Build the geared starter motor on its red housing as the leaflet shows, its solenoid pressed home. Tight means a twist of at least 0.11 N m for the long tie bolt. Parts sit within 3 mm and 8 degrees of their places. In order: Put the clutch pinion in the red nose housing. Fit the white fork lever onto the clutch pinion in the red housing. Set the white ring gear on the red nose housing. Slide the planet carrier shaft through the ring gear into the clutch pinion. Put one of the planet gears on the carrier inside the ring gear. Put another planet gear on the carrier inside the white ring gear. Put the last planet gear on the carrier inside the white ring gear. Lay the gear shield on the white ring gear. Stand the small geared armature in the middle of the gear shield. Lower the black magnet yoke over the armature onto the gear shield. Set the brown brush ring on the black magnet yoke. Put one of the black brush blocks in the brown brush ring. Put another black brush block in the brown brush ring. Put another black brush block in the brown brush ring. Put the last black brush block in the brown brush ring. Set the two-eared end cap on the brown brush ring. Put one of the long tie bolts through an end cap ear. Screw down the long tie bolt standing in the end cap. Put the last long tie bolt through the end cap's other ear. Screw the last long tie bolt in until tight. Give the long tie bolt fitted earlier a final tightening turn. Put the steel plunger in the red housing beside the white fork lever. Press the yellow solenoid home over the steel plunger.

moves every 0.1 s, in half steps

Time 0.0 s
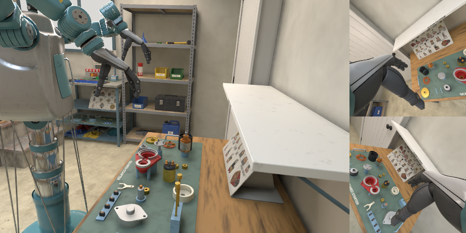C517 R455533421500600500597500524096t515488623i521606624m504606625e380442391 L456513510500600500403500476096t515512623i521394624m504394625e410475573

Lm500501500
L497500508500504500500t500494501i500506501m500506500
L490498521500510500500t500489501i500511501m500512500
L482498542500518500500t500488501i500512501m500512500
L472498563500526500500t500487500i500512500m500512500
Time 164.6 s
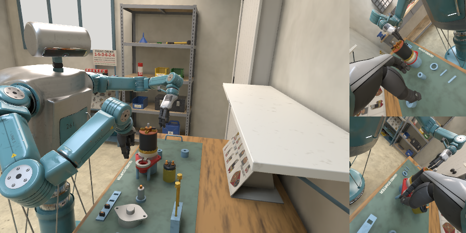C517 R460591438500600502518498598000t515536624i516555626m507545563e416579365 L492586511500600500524500597071t516496624i524410625m507410625e451552582

R523428570504502499500
R523426570
R524426568
R526436572501500499500
R527452580504500499500
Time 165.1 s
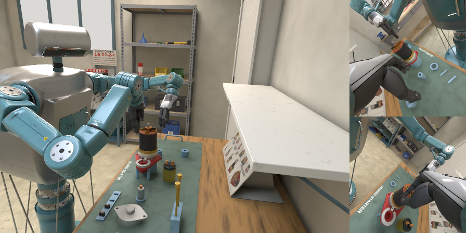C517 R466573457501600504519496598000t515536624i516555626m507545563e434569380 L492586511500600500524500597071t516496624i524410625m507410625e451552582

R526472575504502499500
R522494560
R512504536
R505506514
hold
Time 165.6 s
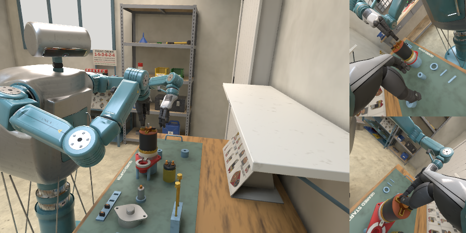C517 R470571468501600505520495598000t515536624i516555626m507545563e440566390 L492586511500600500524500597071t516496624i524410625m507410625e451552582

R500500500
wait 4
R500506500
R500512500499498499500
R500512500
R501508499
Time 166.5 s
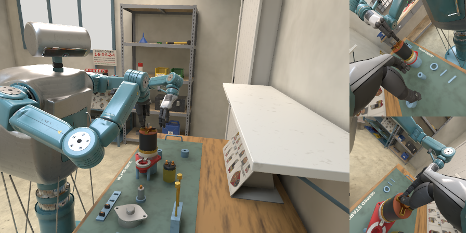C517 R470573468502600505519495598000t515537624i516555626m507545563e440567390 L492586511500600500524500597071t516496624i524410625m507410625e451552582

R501506499
hold
hold
hold
R499502501
R499506501
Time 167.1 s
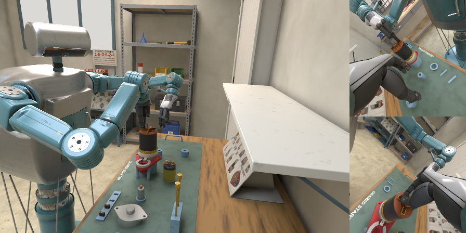C517 R470574468502600505519495598000t515537624i516555626m507545563e439567390 L492586511500600500524500597071t516496624i524410625m507410625e451552582

R499510501
R500514500
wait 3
Rt501506498i501495498
Rt500502499i500498499
Rt500499500i500501500
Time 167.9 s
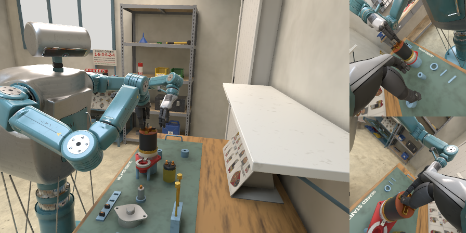C517 R470576468502600505519495598000t515536624i516556625m507545563e439569390 L492586511500600500524500597071t516496624i524410625m507410625e451552582

Rt500498500i500501500
Rt500498500i500502500
Rt500498500i499502500
Rt500497500i499503500
Rt500498500i499504500m500498503
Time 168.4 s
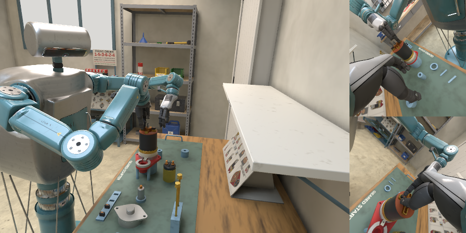C517 R470576468502600505519495598004t515533624i516558626m507545563e439569390 L492586511500600500524500597071t516496624i524410625m507410625e451552582

Rt500499500m500498505
Ri500502500m500499508
hold
Rm500500504
Rm500500502
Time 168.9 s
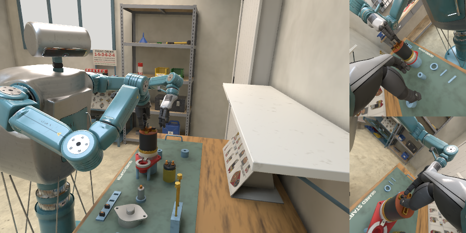C517 R470576468502600505519495598005t515532624i516561626m507543572e439569390 L492586511500600500524500597071t516496624i524410625m507410625e451552582

Rm500500502
Rm500500502
hold
R499492499 L501496496500498500500
R499474496 L506488492500492500500
R495464480t500498500i499502500 L512476486500484500500
R485468453499500501500 L517466480500478500500
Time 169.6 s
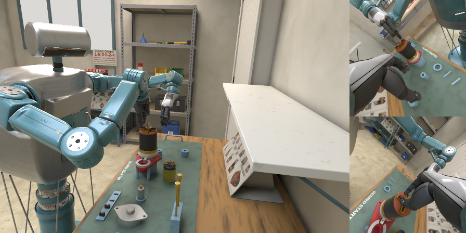C517 R469571465502600505519495598006t515531624i515562626m507543574e439566389 L493583509500600500516500599071t516496624i524410625m507410625e451551581

R477488428 L523456475500472500500
R473520415499498501500i500501500 L524452471501468499500e510470487
R472546413 L526450472501466499500e510466487
R471560416e435534427 L524452473500468500500
R471564419497500503500 L520460478500474500500
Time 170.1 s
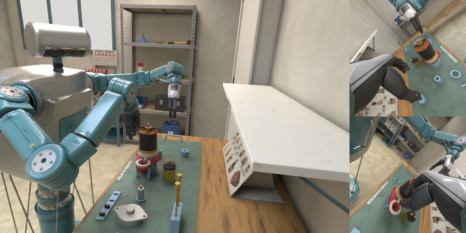C517 R462579443501600504518496598008t515530624i515563626m507543574e427572372 L500571502500600500488500599071t516496624i524410625m507410625e454544577

R474564419 L514472483500482500500
R474564419496498501500 L507484490499488499500
R474564419
R473564420 L500498500
R473562420499498501500
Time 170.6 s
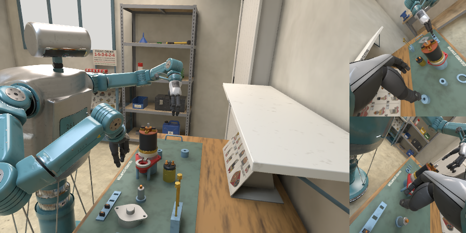C517 R455596422501600502517498599008t515530624i515563626m507543574e406577357 L501568500500600500481500598071t516496624i524410625m507410625e455542576

R474562419
R474562419
R477556430497500500500
R482542447
R491526467
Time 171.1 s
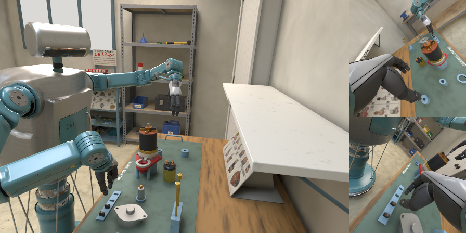C517 R449610404501600501516499599008t515530624i515563626m507543574e387575349 L501568500501600500481500598071t516496624i524410625m507410625e455542576

R496512484499500501500
hold
hold
hold
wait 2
R499518501
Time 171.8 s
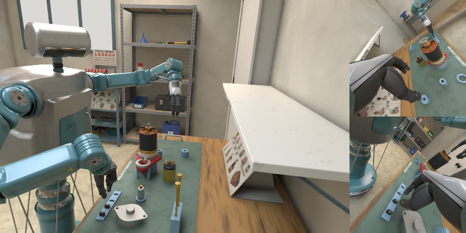C517 R449611403500600500516500599008t515530624i515563626m507543574e386575348 L501568500500600500481500598071t516496624i524410625m507410625e455542576

R501536501
R501546501
R500546500
R500538500
R500528500
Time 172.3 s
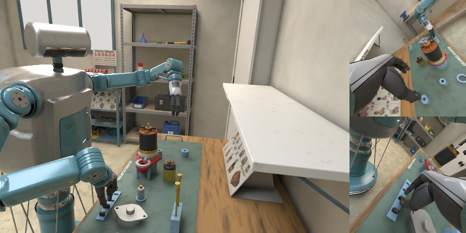C517 R449621404500600500516500599008t515530624i515563626m507543574e384578350 L501568500500600500481500598071t516496624i524410625m507410625e455542576

R500514500
hold
hold
R500500500t500502500i500497500
Rt500504500i500495500
Rt500504500i500494500
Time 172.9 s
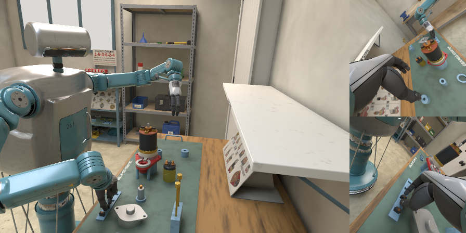C517 R449623404500600500516500599005t515532624i515561626m507543574e384579350 L501568500500600500481500598071t516496624i524410625m507410625e455542576

Rt500504500i501494500
Rt500504500i501494500
Rt500504500i501494500
Rt500501500i500497499
Rt501504498i501494497m500501499
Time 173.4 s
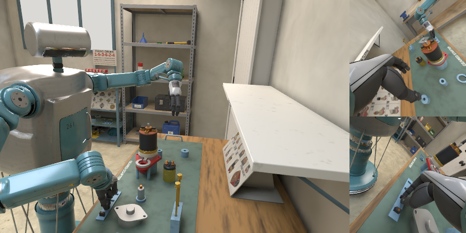C517 R449623404500600500516500599000t515535625i516555627m507543574e384579350 L501568500500600500481500598071t516496624i524410625m507410625e455542576

Rt501507497i502491496m500500497
Rt501509497i501493496
Rt501510498i501492498m500500497
Ri501491498m500500497
Rt501508498m500500497
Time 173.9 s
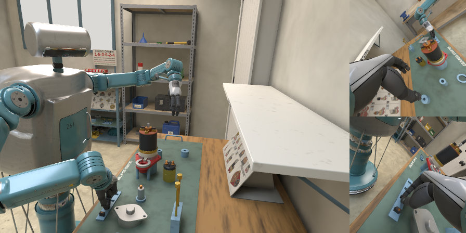C517 R449623404500600500516500599000t515537624i516555626m507543570e384579350 L501568500500600500481500598071t516496624i524410625m507410625e455542576

hold
Ri502490496m500500497
hold
R500490500
R501474501i501491497m500500497
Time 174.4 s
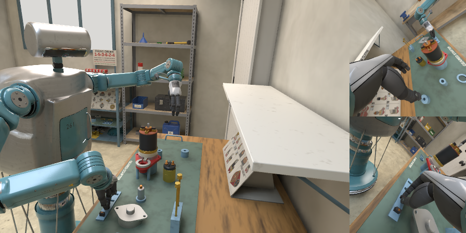C517 R449622404500600500516500599000t515536624i517554626m507543566e384579350 L501568500500600500481500598071t516496624i524410625m507410625e455542576

R505460511500508500500
R511456526500520500500
R516456537500530500500m500501499
R521452544503536500500
R522450548503538500500
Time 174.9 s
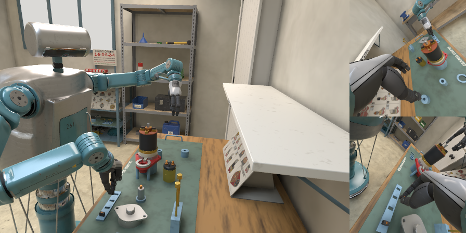C517 R452611411500600501535499594000t515536624i516554626m507544563e388577350 L501568500500600500481500598071t516496624i524410625m507410625e455542576

R522450548501540499500
R522450548501540499500
R521450550503540500500
R521450550503538500500
R522450548501538499500
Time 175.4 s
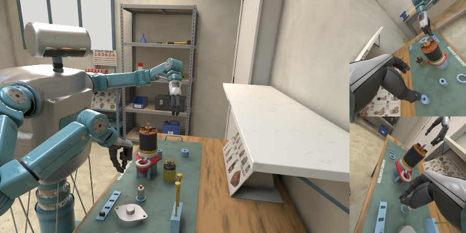C517 R458598424501600502565498576000t515536624i516554626m507544563e399579355 L501568500500600500481500598071t516496624i524410625m507410625e455542576

R522450548501540499500
R522450548501540499500
R522450548501538499500
R521450550501538499500
R521450550501540499500e580466556
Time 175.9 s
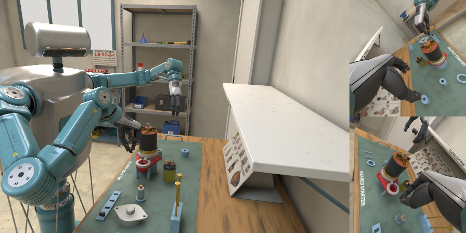C517 R464585436503600502587497548000t515536624i516554626m507544563e419577367 L501568500500600500481500598071t516496624i524410625m507410625e455542576

R521450550501540499500e574444551
R522452548501538499500e569426548
R522454548501538499500e563418548
R522462548500538497500e554418550
R521470550500538497500e546420556
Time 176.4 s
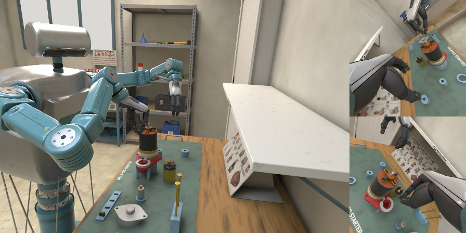C517 R470573449505600501599495515000t515536624i516554626m507544563e437559380 L501568500500600500481500598071t516496624i524410625m507410625e455542576

R521482550501538499500e537430559
R521494547501538499500e532442561
R519502540501534499500e523458555
R514504531501524499500e515472544
R507504518500514500500e508484528 L500498500
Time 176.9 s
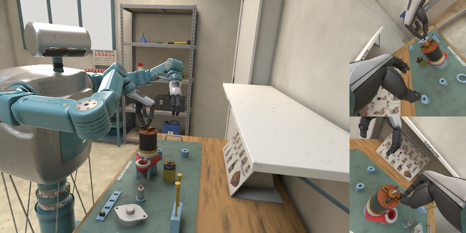C517 R474571460506600499599494484000t515536624i516554626m507544563e444545394 L501568501500600500481500598071t516496624i524410625m507410625e455542576

R501502507500506500500
R501500501
hold
hold
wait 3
R500504497500502503500e500496500
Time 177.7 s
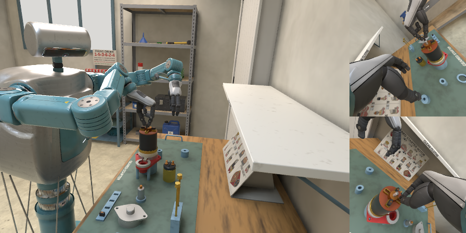C517 R475571461506600499598494482000t515536624i516554626m507544563e445544396 L501568501500600500481500598071t516496624i524410625m507410625e455542576

R501508496500504506500e499490496
R501510499e499490496
R500510500e497488494
R500510500501500501500e497488494
R501508501e499488496
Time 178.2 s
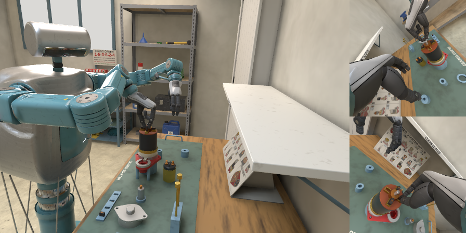C517 R475573461503600499598497480000t515536624i516554626m507544563e444542395 L501567501501600500481500598071t516496624i524410625m507410625e455542576

hold
hold
hold
hold
hold
R500504500e499494499
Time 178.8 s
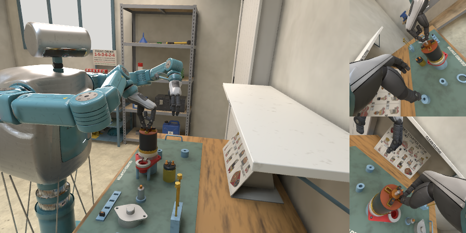C517 R475574461503600500598497480000t515536624i516554626m507544563e444541395 L501568501500600500481500598071t516496624i524410625m507410625e455542576

R499508501e497488494
R497510500e497488497
R499512499e499494499
R500510500e500498500
Re500498500
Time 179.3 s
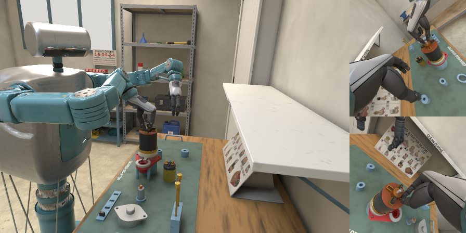C517 R475576461503600500598497480000t515536624i516554626m507544563e444539394 L501568501500600500481500598071t516496624i524410625m507410625e455542576

hold
hold
hold
Rt501504499i501495499
Rt500499500i500499500
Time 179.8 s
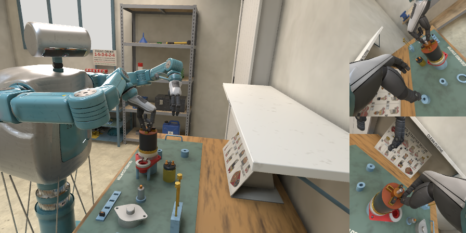C517 R475576461503600500598497480000t515536624i516555626m507544563e444539394 L501568501501600500481500598071t516496624i524410625m507410625e455542576

Ri500501500
Rt500498500i500501500
Rt500498500i500502500
R500500500t500497500i499503500
Rt500496500i499507499m500500503
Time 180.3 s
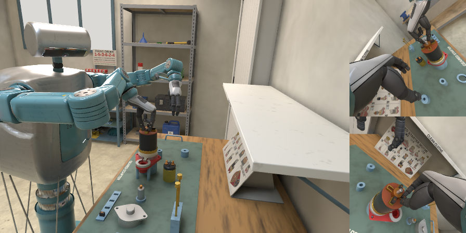C517 R475576461503600500598497480004t515532624i516557626m507544563e444539394 L501568501500600500481500598071t516496624i524410625m507410625e455542576

Rt500499500i499505499m500499504
Rm500498505
Ri500501500m499499506
hold
Rm500501504
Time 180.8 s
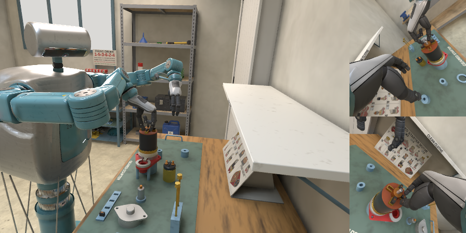C517 R475576461503600500598497480006t515532624i516562626m506543571e444539394 L501568501500600500481500598071t516496624i524410625m507410625e455542576

Rm500500502
Rm500500502
Rm500500502
R500496500t501499500i500502500
R499482499e497478500
R497466494500496500500t500499500e490456490
R492470477500484500500e481466463
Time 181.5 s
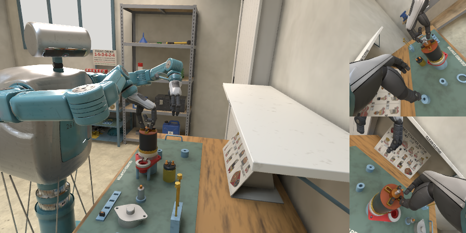C517 R475573461503600500598497481008t515531625i516563626m506543574e443534393 L501568501500600500481500598071t516496624i524410625m507410625e455542576

R484486460500472500500
R480502447500466500500
R478510443499462501500
R477522445500462503500 L500500500
R477532445501462501500e443544416
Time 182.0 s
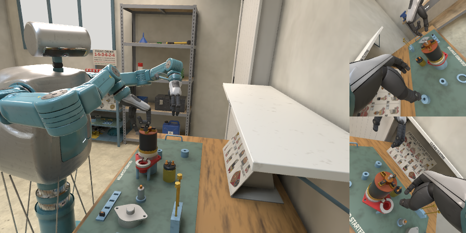C517 R469573448503600500599497511008t515531625i516563626m506543574e433537373 L501568501500600500481500598071t516496624i524410625m507410625e455542576

R478538443500460500500e436548420
R478538443499460501500
R477538445499462501500
R477540445499462501500
R477540442500460500500
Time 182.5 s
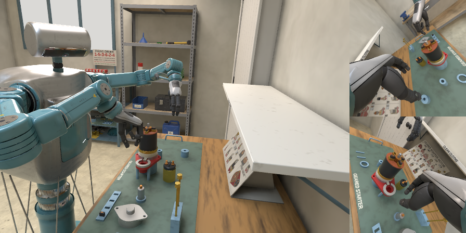C517 R463583433502600500589498545008t515531625i516563626m506543574e415547354 L501568500500600500481500598071t516496624i524410625m507410625e455542576

R478540443501460501500
R478540443499462501500
R478540443499462501500
R478540443499460501500
R477540445499460501500
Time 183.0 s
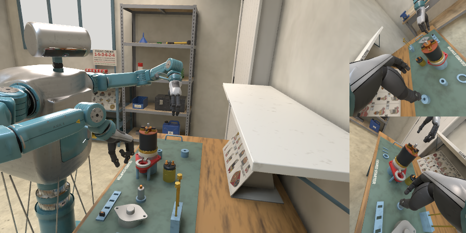C517 R457594418501600501568499573008t515531625i516563626m506543574e395551345 L501568500500600500481500598071t516496624i524410625m507410625e455542576

R477538445500460500500
R478538443499460499500
R478540443497460500500
R477540445499460501500
R478538446499460501500
